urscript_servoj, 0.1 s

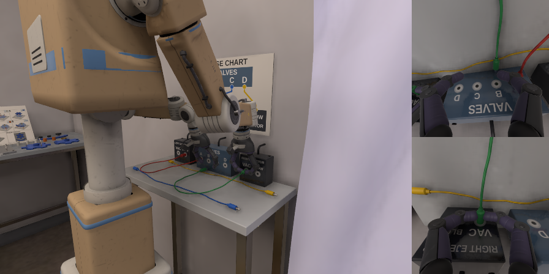R joints 30 -4 -21 63 -35 -82 -40, 451 -125 935, 16 1 -99, -10 99 0, 6, tips 0 -11 128, 0 11 129. L joints 29 -2 -53 74 -30 -80 -9, 408 30 947, 36 1 -93, 2 100 2, 61, tips 0 39 139, 0 -39 140. Torso joints 717. Base. Camera -220 -663 1257, 65 73 -21, 75 -67 0
servoj([0.5168, -0.0645, -0.3679, 1.1003, -0.6093, -1.4261, -0.7016]) # right
rq_move(243) # right
set_thumb([0.000, -0.011, 0.128]) # right
set_index([0.000, 0.011, 0.129]) # right
servoj([0.5148, -0.0397, -0.9227, 1.2927, -0.5268, -1.3975, -0.1548]) # left
rq_move(132) # left
set_thumb([0.000, 0.039, 0.139]) # left
set_index([0.000, -0.039, 0.140]) # left
set_torso([0.717])
set_base([0.000, 0.000, 0.0000])

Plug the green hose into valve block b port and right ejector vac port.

servoj([0.5411, -0.0699, -0.3691, 1.0639, -0.5982, -1.4100, -0.7087]) # right
rq_move(255) # right
set_thumb([0.000, 0.004, 0.118]) # right
set_index([0.000, -0.013, 0.111]) # right
servoj([0.5089, -0.0313, -0.9239, 1.2975, -0.5331, -1.3740, -0.1631]) # left
rq_move(101) # left
set_thumb([0.000, 0.044, 0.144]) # left
set_index([0.000, -0.045, 0.145]) # left
